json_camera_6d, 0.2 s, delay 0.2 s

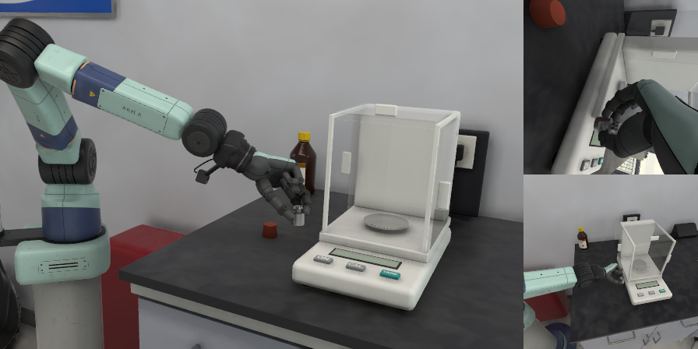R 67 76 1046, 50 79 -34, 70 -15 70, 19, tips 15 30 124, 24 63 125, 7 64 125, -10 42 57, -22 42 51. Camera 1289, 3 -97 -24
{"arm": {"position": [0.067, 0.076, 1.046], "rotation": [-0.502, 0.589, 0.633, 0.703, -0.149, 0.695], "gripper": 0.019, "thumb": [0.015, 0.030, 0.124], "index": [0.024, 0.063, 0.125], "middle": [0.007, 0.064, 0.125], "ring": [-0.010, 0.042, 0.057], "little": [-0.022, 0.042, 0.051]}}

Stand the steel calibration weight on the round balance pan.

{"arm": {"position": [0.099, 0.042, 1.104], "rotation": [-0.461, 0.580, 0.672, 0.762, -0.130, 0.635], "gripper": 0.004, "thumb": [0.015, 0.043, 0.120], "index": [0.023, 0.058, 0.124], "middle": [0.006, 0.057, 0.123], "ring": [-0.011, 0.043, 0.056], "little": [-0.021, 0.041, 0.052]}}
